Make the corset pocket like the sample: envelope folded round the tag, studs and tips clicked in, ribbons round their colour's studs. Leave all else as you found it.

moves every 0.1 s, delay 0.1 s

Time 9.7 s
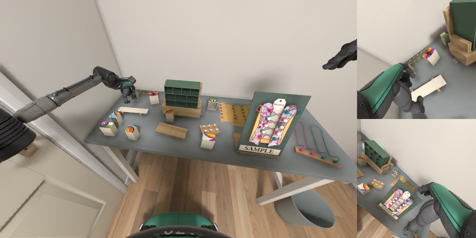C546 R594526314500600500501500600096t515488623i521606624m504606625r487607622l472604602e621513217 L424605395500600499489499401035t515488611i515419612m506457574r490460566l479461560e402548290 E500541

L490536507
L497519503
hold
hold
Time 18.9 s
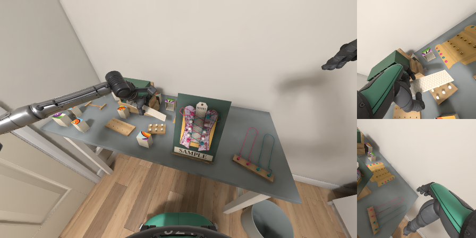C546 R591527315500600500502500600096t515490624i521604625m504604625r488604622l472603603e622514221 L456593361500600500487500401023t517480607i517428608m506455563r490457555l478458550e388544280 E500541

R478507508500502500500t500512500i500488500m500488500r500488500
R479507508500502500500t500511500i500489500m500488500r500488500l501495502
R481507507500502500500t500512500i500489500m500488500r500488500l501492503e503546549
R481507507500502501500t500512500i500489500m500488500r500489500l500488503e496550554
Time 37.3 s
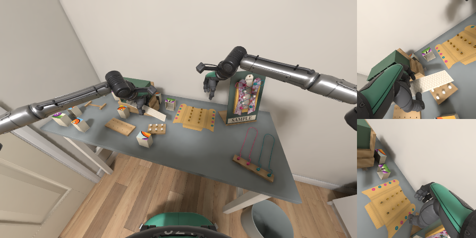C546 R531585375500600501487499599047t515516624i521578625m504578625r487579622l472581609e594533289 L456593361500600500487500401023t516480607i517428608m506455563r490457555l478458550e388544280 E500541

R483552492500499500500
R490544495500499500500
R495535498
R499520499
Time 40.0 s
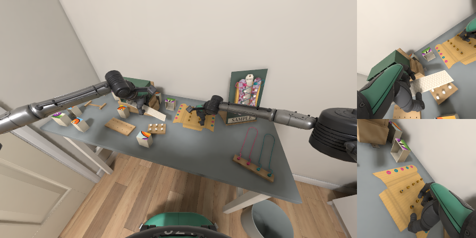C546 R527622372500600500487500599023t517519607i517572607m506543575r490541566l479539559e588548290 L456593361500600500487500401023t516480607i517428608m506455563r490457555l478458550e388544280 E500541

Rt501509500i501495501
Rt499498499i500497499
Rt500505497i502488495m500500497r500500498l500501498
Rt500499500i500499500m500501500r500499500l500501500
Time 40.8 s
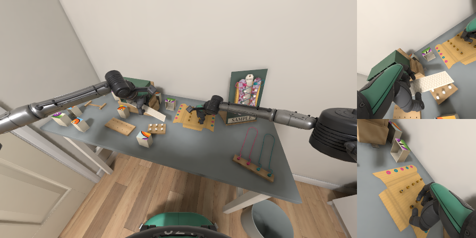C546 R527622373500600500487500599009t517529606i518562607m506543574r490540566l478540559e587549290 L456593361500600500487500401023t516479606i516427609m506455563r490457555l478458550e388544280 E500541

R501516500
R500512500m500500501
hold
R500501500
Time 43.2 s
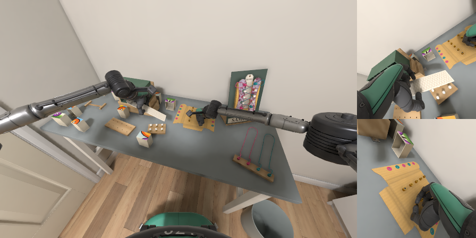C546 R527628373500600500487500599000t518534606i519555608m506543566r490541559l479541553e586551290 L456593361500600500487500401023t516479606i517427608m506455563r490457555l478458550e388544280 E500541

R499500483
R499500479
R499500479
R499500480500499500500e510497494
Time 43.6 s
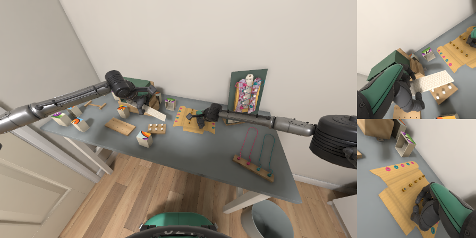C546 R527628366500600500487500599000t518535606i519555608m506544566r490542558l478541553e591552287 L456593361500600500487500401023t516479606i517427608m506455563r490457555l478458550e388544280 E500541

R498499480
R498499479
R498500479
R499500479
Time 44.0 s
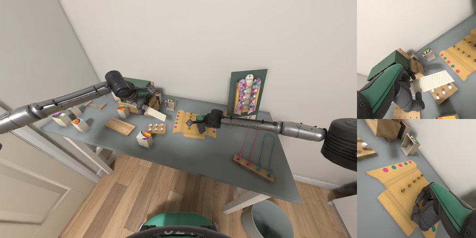C546 R526628357500600501486499599000t518535606i519555607m506544566r490542558l478541553e595551284 L456593361500600500487500401023t516479606i517427608m506455563r490457555l478458550e388544280 E500541

R499500479499499500500
R498499480
R498499480
R499500480e507498495
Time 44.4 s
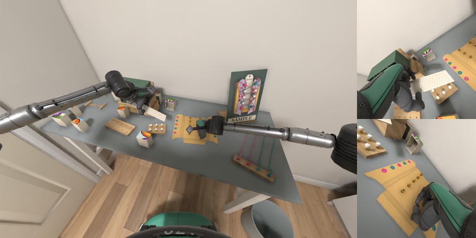C546 R525628348500600500486500599000t518535606i519555607m506544566r490542558l478541553e598552281 L456593361500600500487500401023t516479606i517427608m506455563r490457555l478458550e388544280 E500541

R498500479
R499499479
R498500479
R499500480500499500500
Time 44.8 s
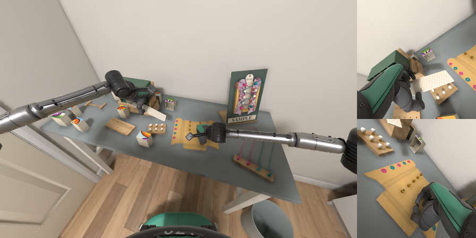C546 R525628339500600500486500599000t518535606i519555607m506544566r490542558l478541553e601552278 L456593361500600500487500401023t516479606i517427608m506455563r490457555l478458550e388544280 E500541

R498500479
R498500479
R499500480
R499500480
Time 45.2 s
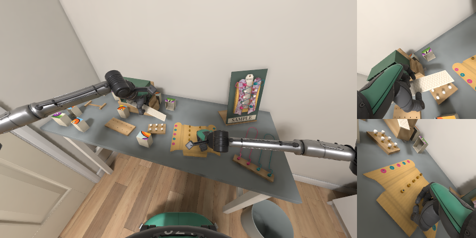C546 R524628330500600500485500599000t518535606i519555607m506544566r490542558l478541553e603553275 L456593361500600500487500401023t516479606i517427608m506455563r490457555l478458550e388544280 E500541

R499499480e505499495
R498499479e504498496
R498499480
R499500487499499501500
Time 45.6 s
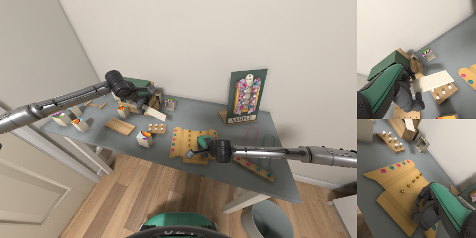C546 R523628322500600500485500599000t518535606i519555607m506544566r490542558l478541553e605553273 L456593361500600500487500401023t516479606i517427608m506455563r490457555l478458550e388544280 E500541

hold
R500500500500500500500
hold
Lt501493498i500508497
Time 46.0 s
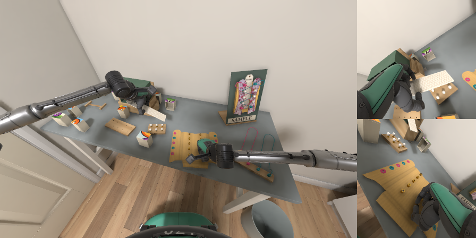C546 R523628320500600500484500599000t518535606i519555607m506544566r490542558l478541553e605553272 L456593361500600500487500401023t516479606i517427608m506455563r490457555l478458550e388544280 E500541

R500500501
R501500505500501500500t499503499i501496498
R503499508500503500500
R503499510500504500500
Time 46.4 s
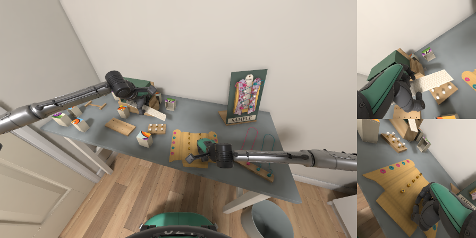C546 R523628321500600500485500599000t517535606i519555607m506544566r490542558l478541553e605553273 L456593361500600500487500401023t517479607i517428608m506455563r490457555l478458550e388544280 E500541

R503500510500504500500
R502500506
hold
hold
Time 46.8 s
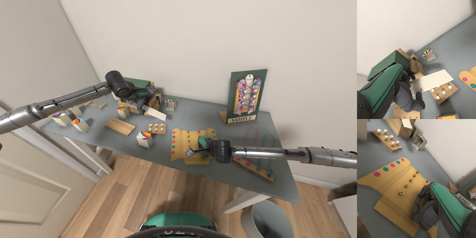C546 R524628324500600500490500599000t517535606i519555607m506544566r490542558l478541553e605553273 L456593361500600500487500401023t517479607i517428608m506455563r490457555l478458550e388544280 E500541

R499499498500505500500
R497500496500510500500
R496500495500511500500
R497499494500511500500
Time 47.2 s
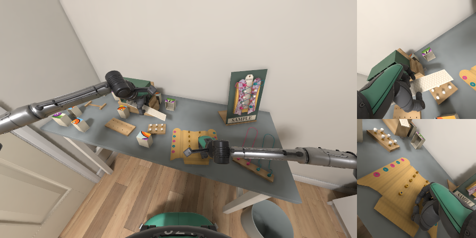C546 R524628323499600500499500600000t517535606i519555607m506544566r490542558l478541553e603555275 L456593361500600500487500401023t517479607i517428608m506455563r490457555l478458550e388544280 E500541

R497499494500511500500
R498500495500511499500e491505507
R497500495500511499500
R497500495500511500500
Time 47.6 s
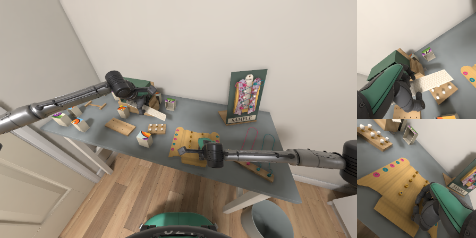C546 R523628321500600500515500599000t517535606i519555607m506544566r490542558l478541553e599558277 L456593361500600500487500401023t517479607i517428608m506455563r490457555l478458550e388544280 E500541

R498500496500507500500
hold
hold
hold
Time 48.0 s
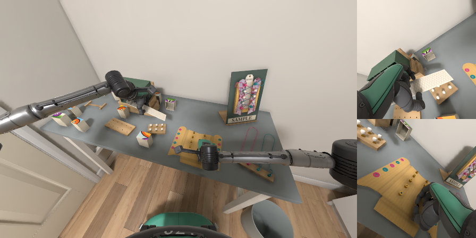C546 R522628320500600500523500597000t517535606i519554607m506544566r490542558l478541553e598559277 L456593361500600500487500401023t517479607i517428608m506455563r490457555l478458550e388544280 E500541

Rt500501499i500498499
Rt500501500i500499500
Rt500499500i500501500
Rt500498500i500502500
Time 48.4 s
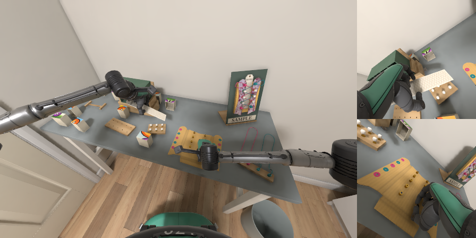C546 R522628320500600500523500597000t517535606i519555608m506544566r490542558l478541553e598559277 L456593361500600500487500401023t517479607i517428608m506455563r490457555l478458550e388544280 E500541

Rt500497500i500503500 Lt499493498
Rt500493501i499510500m500499504r500500502l500500502
Rt500489501i498514500m500499505
Rt498486502i497517500m500500506r501497504l501498503
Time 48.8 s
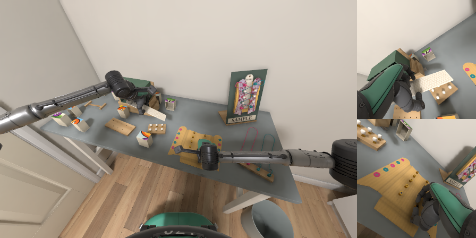C546 R522628320500600500523500597012t517527607i518565608m506543569r490542560l478541555e598559277 L456593361500600500487500401023t517479607i516428608m506455563r490457555l478458550e388544280 E500541

Rt499486502i498514501m500500504r500498504l501498503
Rt499493501i498509501m500500503r500499505l500499504
Rt500497500i499504501
hold
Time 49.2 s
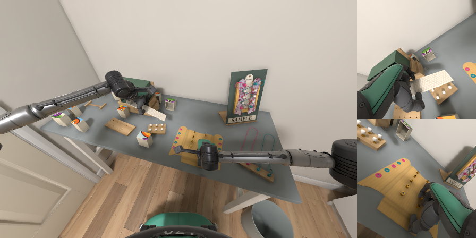C546 R522628320500600500523500597031t515515609i516579609m506543574r490540565l478539559e598559277 L456593361500600500487500401023t517479607i516428608m506455563r490457555l478458550e388544280 E500541

R500499500 L505500498500504500500
R500497500 L514501495500511500500
R500494500 L525504492500519500500
R500489500 L535506489500526500500
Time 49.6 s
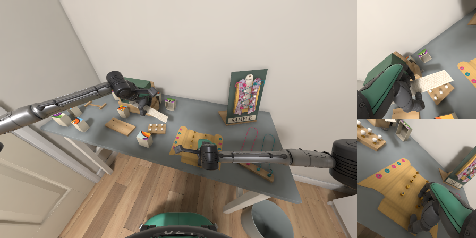C546 R522627320500600500523500597032t516514608i516579609m506543574r490540566l478539559e598559277 L462594359500600500472500404023t517479607i516428608m506455563r490457555l478458550e389545281 E500541

R502485498 L540508487500531500500
R505482494501499500500 L541508487500532500500
R510483486503499500500 L541508487500532500500
R516488475504498499500e519491485 L542507486500532500500
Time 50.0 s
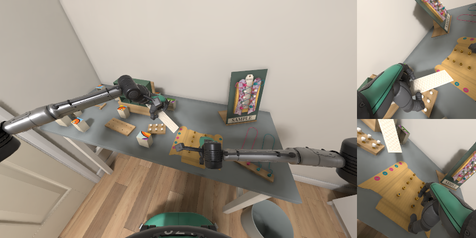C546 R524620317500600502522498598032t516514608i516579609m506543574r490540566l478539559e601556275 L479597353499600499432499427023t517479607i516428608m506455563r490457555l478458550e395547285 E500541

R521494468505496499500 L541506486500532499500
R522496467506496499500 L541505487500532499500e525504516
R517496474505497499500 L541506487500532500500e530504517
R508498487 L541506487501532500500e534506517
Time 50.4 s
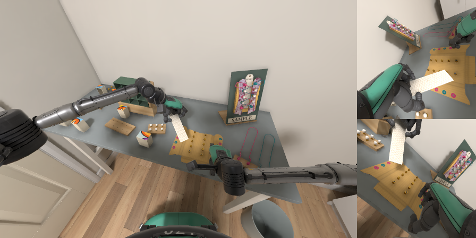C546 R532618305501599510517490598032t515514608i516579609m506543574r490540566l478539559e610553265 L497600348500600499406499466023t517479607i516428608m506455563r490457555l478458550e406549292 E500541

R502500497 L540508487500532500500
L540508488500532499500
L539507488500531499500
L536506488501528500500
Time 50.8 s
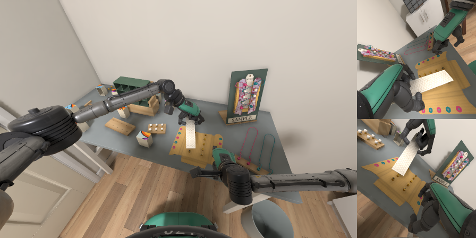C546 R533618303502599510517490598032t515514608i516579609m506543574r490540566l478539559e611553264 L514603342500600499401500512023t517479607i516428608m506455563r490457555l478458550e424552298 E500541

L528512491501521500500
L516524494500512500500
L506525497500506500500
L501513500
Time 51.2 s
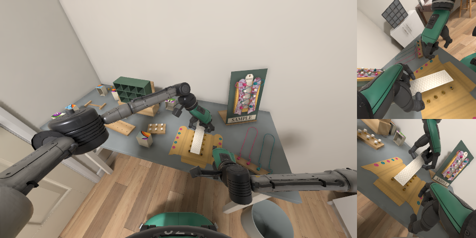C546 R533618304502599510517490598032t515514608i516579609m506543574r490540566l478539559e611553264 L522611339500600499406500533023t517479607i516428608m506455563r490457555l478458550e436556299 E500541

hold
hold
hold
hold
L500506497500499500500
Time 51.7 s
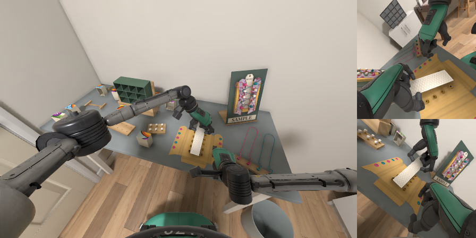C546 R533618304502599510517490598032t515514608i516579609m506543574r490540566l478539559e611553264 L522612340500600500406500534023t517479607i516428608m506455563r490457555l478458550e437556299 E500541

L501512494500498500500
L501515495e499504498
L501514499
L501515501
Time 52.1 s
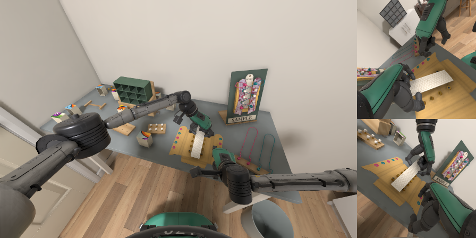C546 R533618304502599510517489598032t515514608i516579609m506543574r490540566l478539559e611553265 L522618338500600500405500532023t517479607i516428608m506455563r490457555l478458550e437558298 E500541

L502515502
L501514503500499500500
L501513504
L501513503
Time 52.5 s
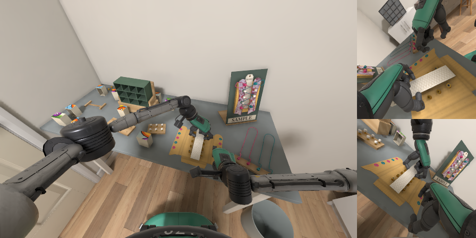C546 R533618304502599510517490598032t515514608i516579609m506543574r490540566l478539559e611553264 L523624339500600500405500531023t517479607i516428608m506455563r490457555l478458550e440560297 E500541

L501512502
L500511501
L500509501
L500508501
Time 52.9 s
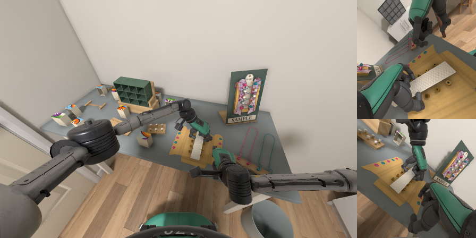C546 R533618304502599510517490598032t515514608i516579609m506543574r490540566l478539559e611553264 L523629340500600500405500531023t517479607i516428608m506455563r490457555l478458550e442562296 E500541

L500508500
hold
L500502500
hold
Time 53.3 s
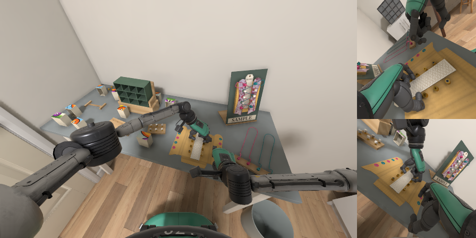C546 R533618304502599510517490598032t515514608i516579609m506543574r490540566l478539559e611553265 L523631340500600500405500531023t517480607i517428608m506455563r490457555l478458550e443563295 E500541

hold
R490502504500502500500 L500500500t499495498i501506498
R481504507500505500500 Lt500498500i501502500
R476505509500506500500 Lt500501500i500499500
R476505508500506500500 Lt500502500
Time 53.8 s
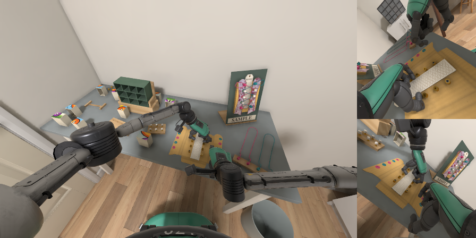C546 R528619306502599510521490597032t515514608i516579609m506543574r490540566l478539559e604558271 L523631340500600500405500531023t517480607i517428608m506455563r490457555l478458550e443563295 E500541

R476505508500505500500e472514521 Lt499503500i499497500
R476505508500505500500e472512520 L500499500t499503500i499497500
R476504509500506500500 L500497500t499505502i499493502m500500502r500501501l500501501
R478504508500505500500 L500494500t499506505i498492505m500501506r500501502l501503503
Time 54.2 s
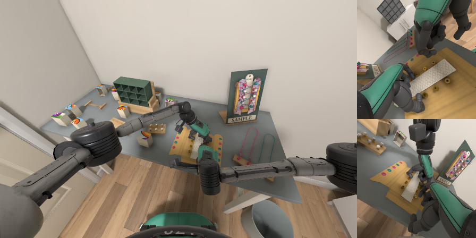C546 R516621310503599510530490595032t515514608i516579609m506543574r490540566l478539559e592564279 L523631340500600500405500531030t516484607i516423608m506455564r490457556l478458551e443563295 E500541

R487503504500503500500 L500492500i499495504m500502507r500502506l500501504
L500491500m500501507r500501504l501501503
R500499500 L500494499m500500505r500501507l501501505
Ll501501504
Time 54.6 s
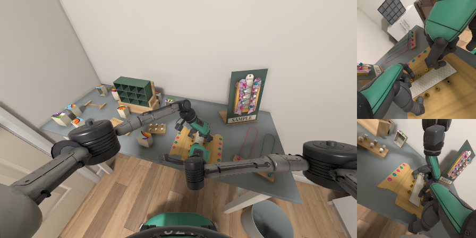C546 R513622311503599509533490594032t515514608i516579609m506543574r490540566l478539559e588566281 L523628340500600500405500531036t515489612i515418612m506457572r490459561l478460555e442562296 E500541

Ll500500504
L500500500r500500502
R500500500 Lm500500501
hold
